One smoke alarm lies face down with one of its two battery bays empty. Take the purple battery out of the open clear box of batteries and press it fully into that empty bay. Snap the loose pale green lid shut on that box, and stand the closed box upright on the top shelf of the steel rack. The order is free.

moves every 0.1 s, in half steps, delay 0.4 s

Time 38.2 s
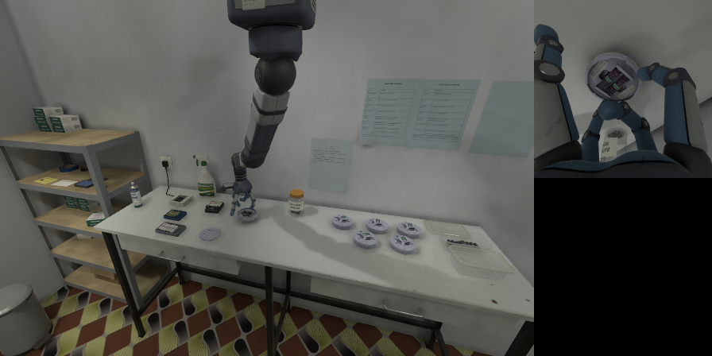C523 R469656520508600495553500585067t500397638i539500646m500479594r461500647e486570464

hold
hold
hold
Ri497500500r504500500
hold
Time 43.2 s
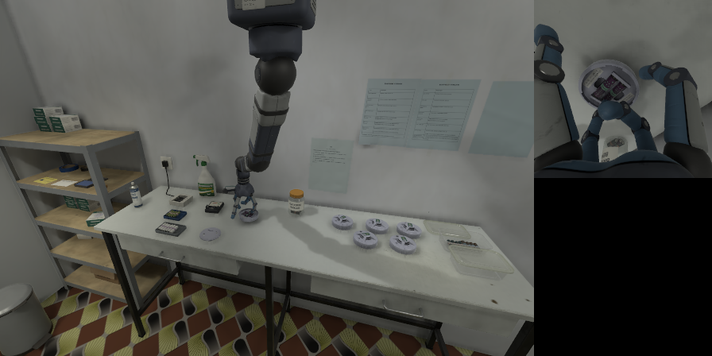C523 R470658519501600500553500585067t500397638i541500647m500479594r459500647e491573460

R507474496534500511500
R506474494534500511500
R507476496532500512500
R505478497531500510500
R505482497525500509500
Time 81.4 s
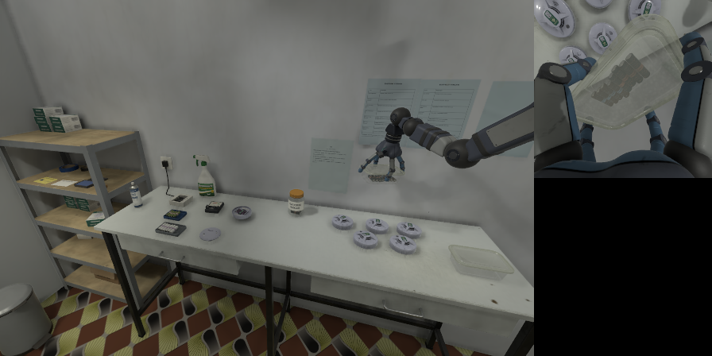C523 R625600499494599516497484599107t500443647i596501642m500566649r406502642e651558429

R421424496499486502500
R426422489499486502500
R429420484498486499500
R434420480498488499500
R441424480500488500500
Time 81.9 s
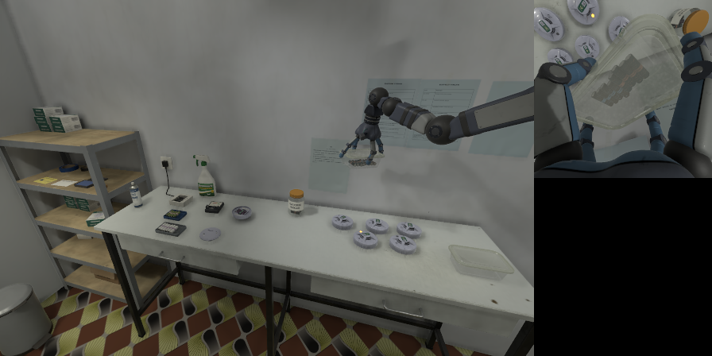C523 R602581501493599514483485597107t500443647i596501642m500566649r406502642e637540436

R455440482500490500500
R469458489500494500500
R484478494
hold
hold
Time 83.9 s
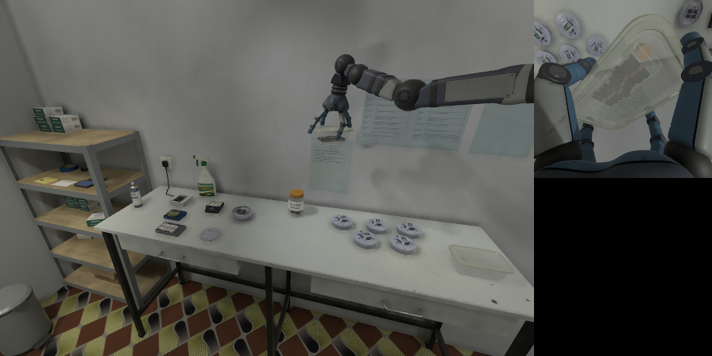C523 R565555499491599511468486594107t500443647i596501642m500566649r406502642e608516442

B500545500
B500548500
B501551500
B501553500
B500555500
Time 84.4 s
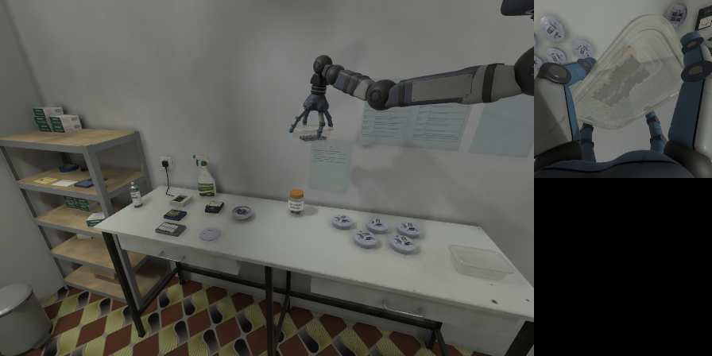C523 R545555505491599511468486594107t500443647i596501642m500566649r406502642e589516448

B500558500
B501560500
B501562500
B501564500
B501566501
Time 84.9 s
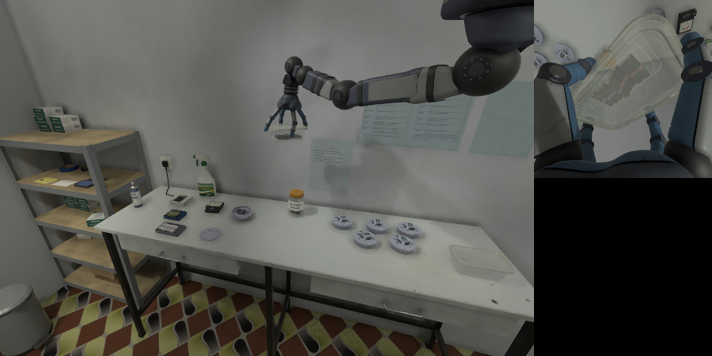C523 R518555513491599511468486594107t500443647i596501642m500566649r406502642e562516456

B501567501
B500569500
B500570500
B501572500
B501573500
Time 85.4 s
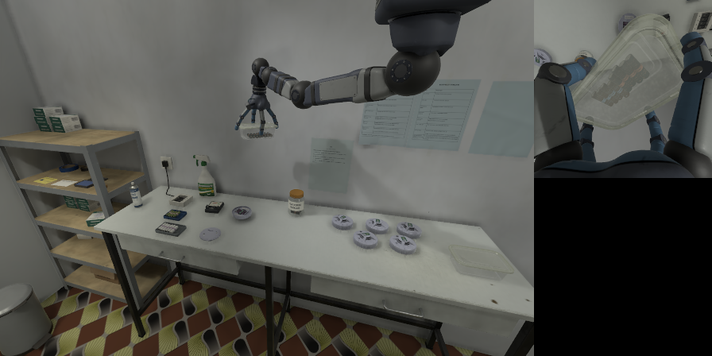C523 R485555523491599511468486594107t500443647i596501642m500566649r406502642e529516466

B501574500
B501574500
B501575500
B501575500
B501575500
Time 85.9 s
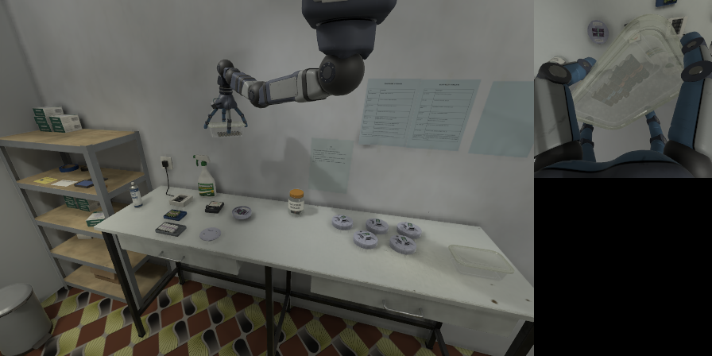C523 R448555534491599511468486594107t500443647i596501642m500566649r406502642e491516477

B501576500
B501576500
B501576500
B500575500
B500575500
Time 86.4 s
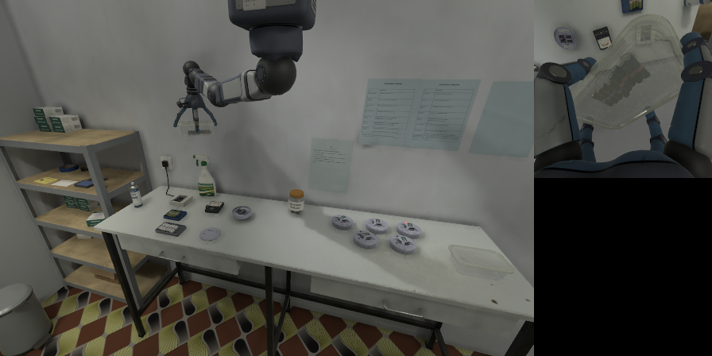C523 R408555546491599511468486594107t500443647i596501642m500566649r406502642e452516489

B501574500
B501573500
B501572500
B501571500
B501570501
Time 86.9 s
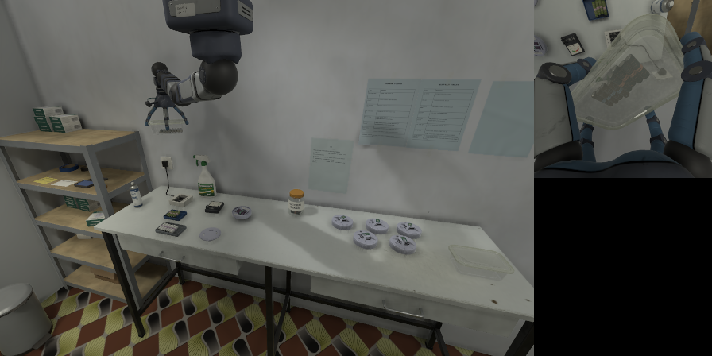C523 R368555558491599511468486594107t500443647i596501642m500566649r406502642e412516501

B500569501
B500567500
B501565500
B501563500
B501562500
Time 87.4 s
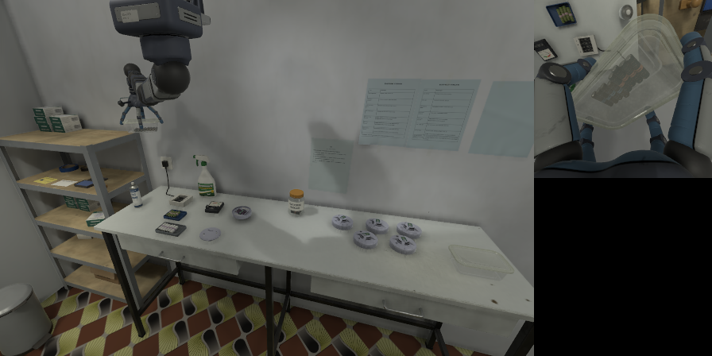C523 R330555570491599511468486594107t500443647i596501642m500566649r406502642e374516513

B501560500
B501557500
B500555500
B500552500
B501550500
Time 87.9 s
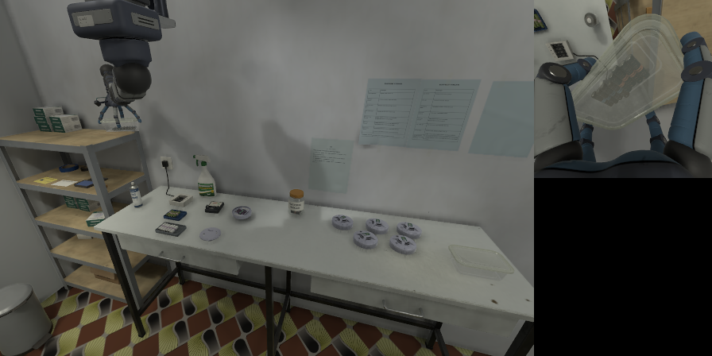C523 R296555580491599511468486594107t500443647i596501642m500566649r406502642e340516523

B501547500
B500545500
B500542500
B501539500
B501535500
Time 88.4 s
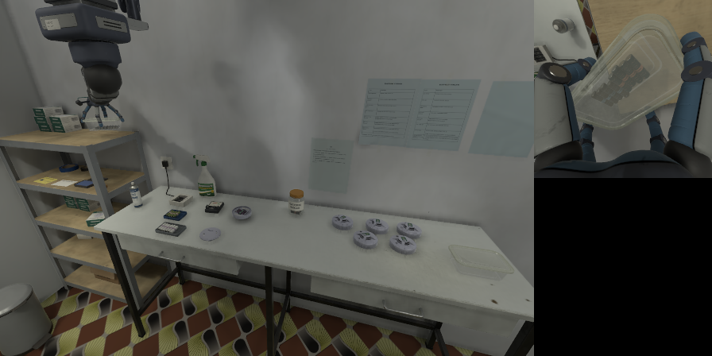C523 R268555589491599511468486594107t500443647i596501642m500566649r406502642e311516532

B500532500
B500529500
B500526500
B500523500
B500520500
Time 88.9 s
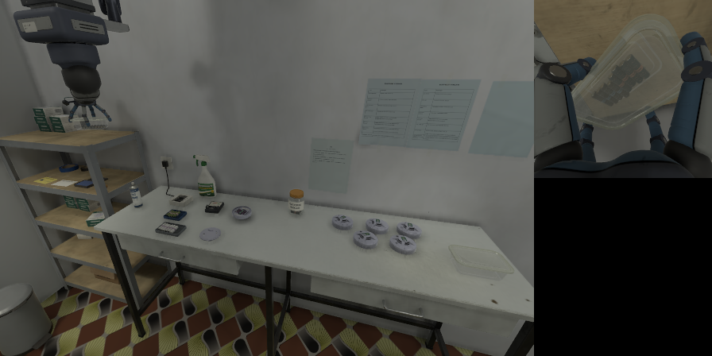C523 R246555595491599511468486594107t500443647i596501642m500566649r406502642e290516538

B501516500
B501512500
B500509500
B500506500
hold
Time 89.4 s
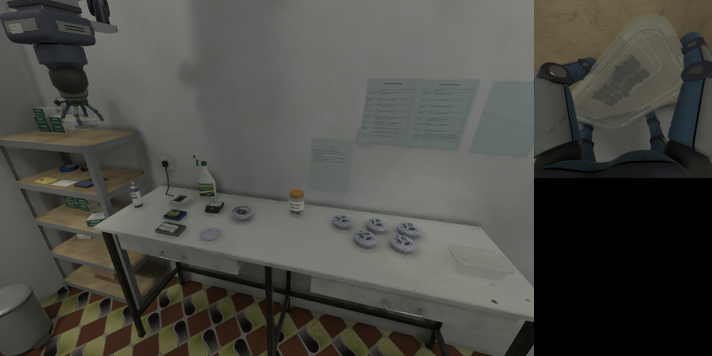C523 R233555599491599511468486594107t500443647i596501642m500566649r406502642e276516542

hold
hold
hold
R500516500501490498500
R500532500502482497500
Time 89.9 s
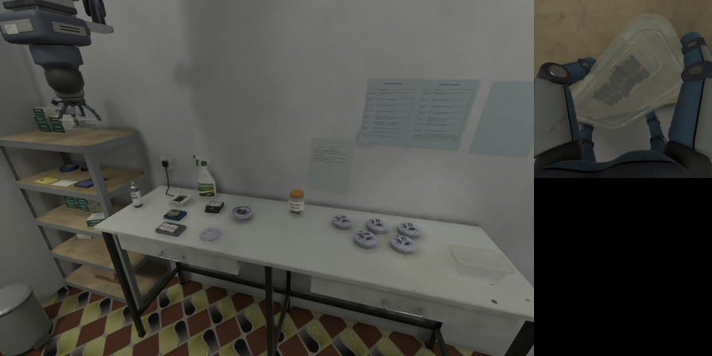C523 R229555601491599511468486594107t500443647i596501642m500566649r406502642e272516544

R500540500502478497500
R500536500501478498500
R500530500501482498500
R500522500501488498500
R500514500
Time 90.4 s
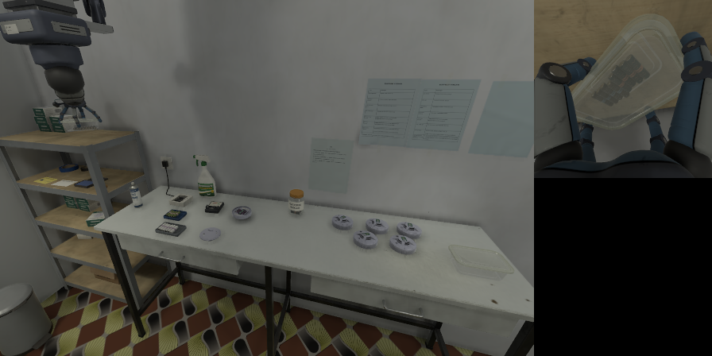C523 R229558601492599511461486591107t500443647i596501642m500566649r406502642e273518543

R500512500
R499510502
R500508500
R500508500
R500508500
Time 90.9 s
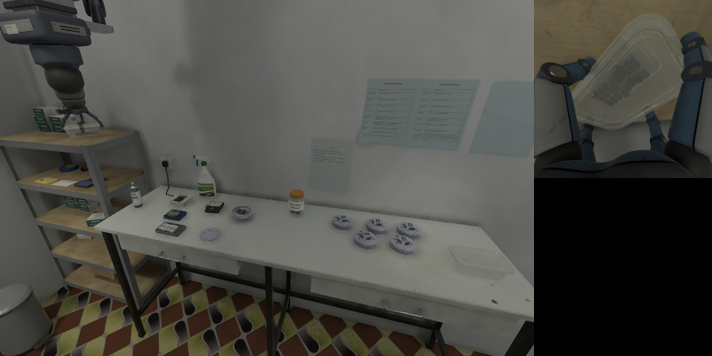C523 R229566601491599511449486585107t500443647i596501642m500566649r406502642e273522542

hold
R500502500
hold
hold
Rt500493501i507500496m500506500r493500496
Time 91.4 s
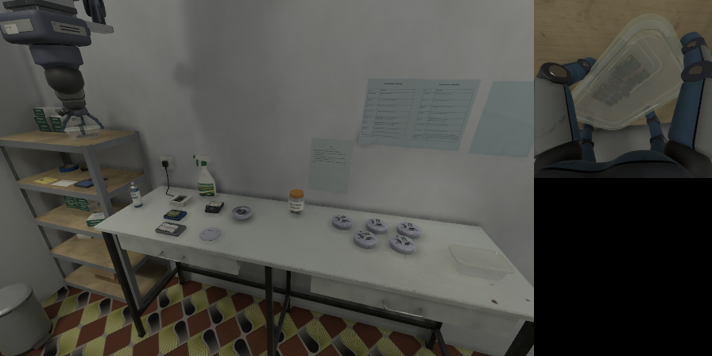C523 R229569601491599511449486585107t500443647i596501642m500566649r406502642e274523542

Ri512500492m500502501r487500492
Rt500493501i513500492m500500502r486500492
Rt500493501i509500494m500502501r489500492
R500500500t500492500i501499499m500508499r498499498
Rt500491500i497499502m500510498r503499502
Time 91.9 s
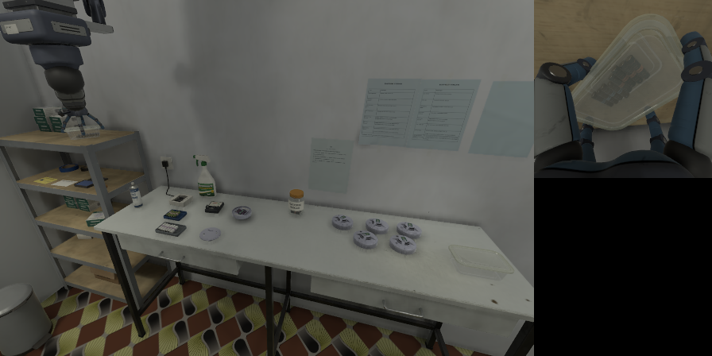C523 R229569601492599511449486585109t500442647i597501641m500567649r405502641e274523542

Rt500490498i496499502m500511497
Rt500490498m500509498r502499502
Rr501499501
Rm500503499
Rt500501500
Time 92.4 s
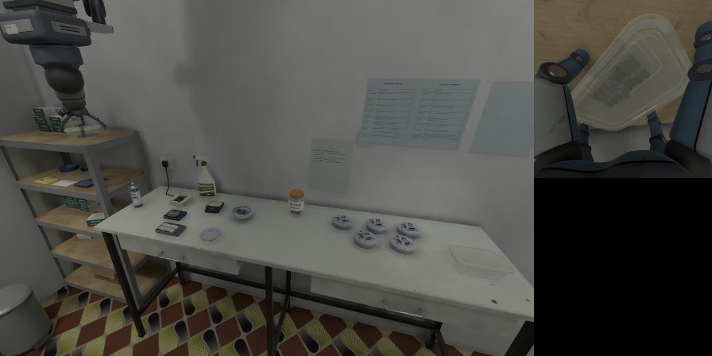C523 R229569601491599511449486585130t500428649i607500635m500575649r393501634e274523542

Rt500501500
R500496500
R500480500502500501500
R500462500
R500452500503500502500
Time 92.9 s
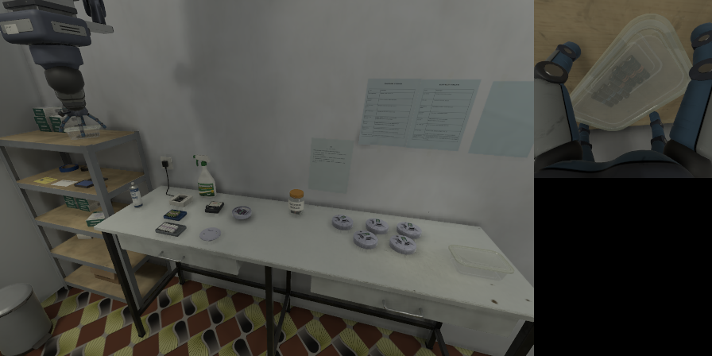C523 R229569601491599511449486585148t500419647i605500636m500584647r395500636e274523542

R500450500505500503500
R501454498508500506500
R500456500513500509500
R501458498520500516500
R501458498525498519500
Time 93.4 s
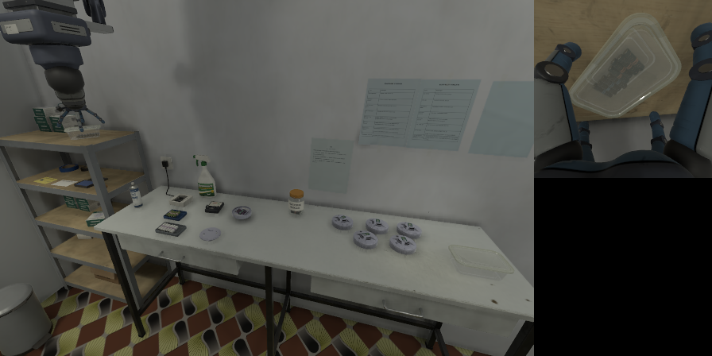C523 R229560601490599513449483584148t500420647i605500636m500584647r395500636e273522543

R501460498525500519500
R500462500525500519500
R501470498520500516500
R501480498512500511500
R499490502507500504500
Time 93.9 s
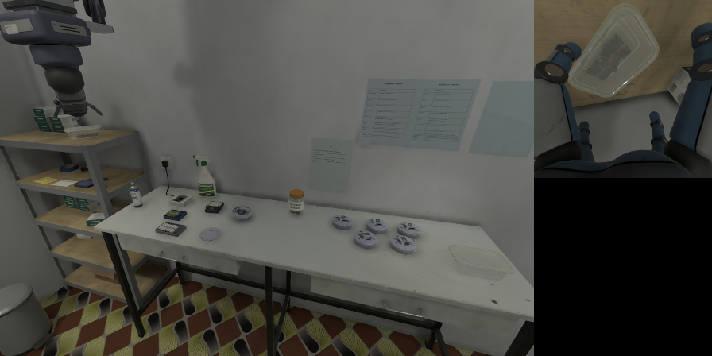C523 R229548601477593530452462579148t500420647i605500636m500584647r395500636e275530540

hold
R500500500
hold
hold
hold
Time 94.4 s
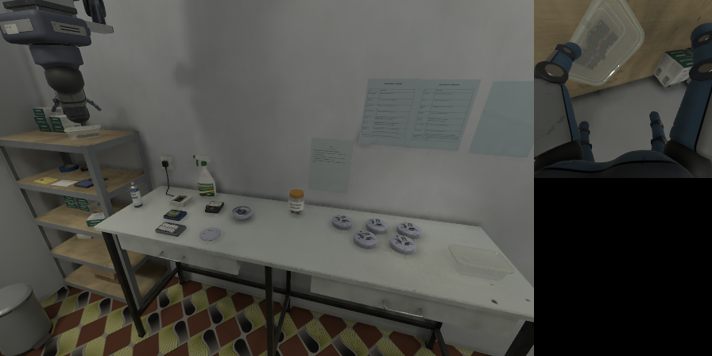C523 R229542601468585542457447573148t500420647i605500636m500584647r395500636e277537538

hold
hold
hold
hold
hold
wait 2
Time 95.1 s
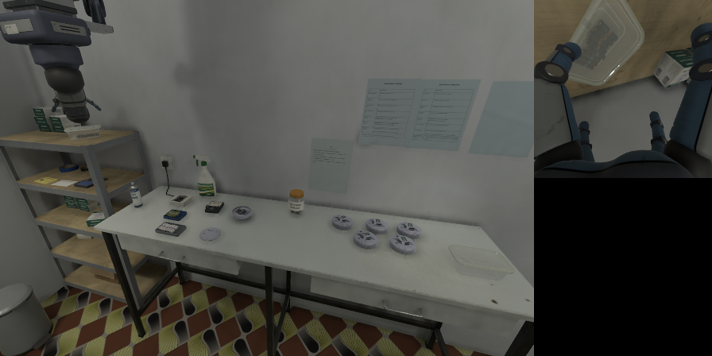C523 R229542601468585542457447573148t500420647i605500636m500584647r395500636e277537538

hold
hold
hold
hold
hold
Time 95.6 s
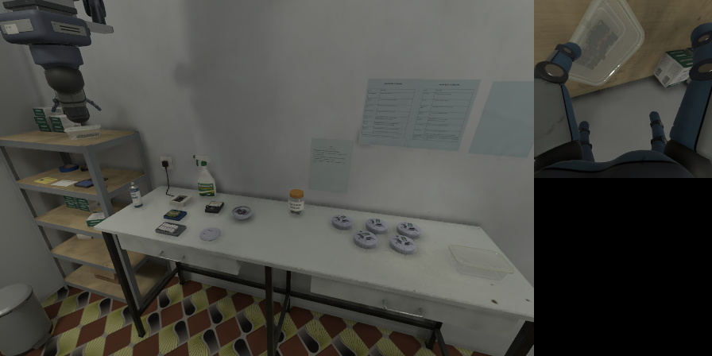C523 R229542601468585542457447573148t500420647i605500636m500584647r395500636e277537538

hold
hold
hold
hold
hold
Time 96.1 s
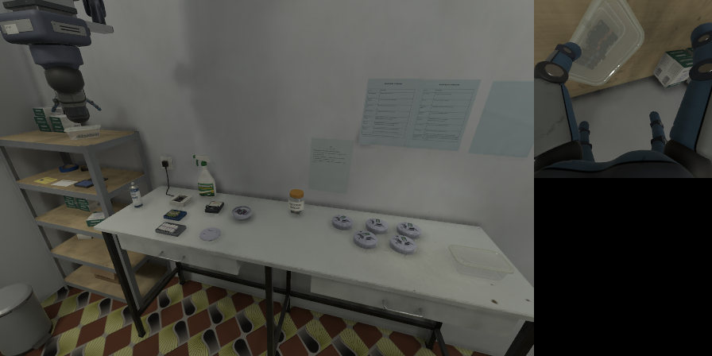C523 R229542601468585542457447573148t500420647i605500636m500584647r395500636e277537538

done
